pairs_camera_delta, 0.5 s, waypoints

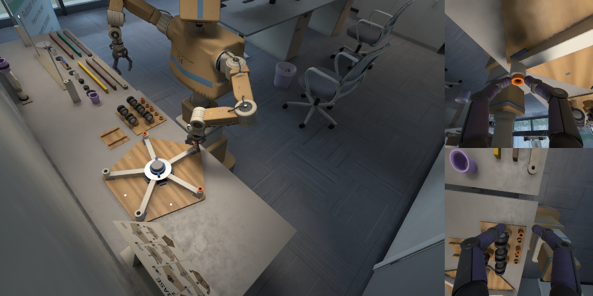R -599 -475 1474, -9 64 76, 65 -54 53, 46, tips 0 -31 146, 0 31 147. L -147 -28 1310, -15 27 95, -97 14 -20, 20, tips 0 17 146, 0 -20 146. Base. Camera 1067, 9 -64 -76

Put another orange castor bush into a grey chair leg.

R: position x=+0 y=+0 z=+0 grip=-1 thumb thumb_x=+0 thumb_y=+0 thumb_z=+0 index index_x=+0 index_y=+0 index_z=+0 | L: position x=+0 y=-1 z=-1 grip=+27 thumb thumb_x=+0 thumb_y=+16 thumb_z=+0 index index_x=+0 index_y=-10 index_z=+0 | base forward=+0 left=+0 turn_left=+0.0
